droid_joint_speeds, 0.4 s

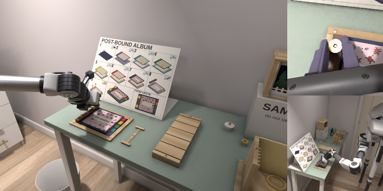R joints -79 85 107 134 148 69 -80, 711 100 41, 66 14 -73, 21 -98 1, 22. Torso joints 632. Base. Camera 131 -333 468, 83 29 -48, 34 -94 1

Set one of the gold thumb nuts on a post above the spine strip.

[-0.01, 0.00, 0.00, 0.01, 0.01, 0.00, 0.00, 0.69, 0.000, 0.000, 0.000, 0.000]
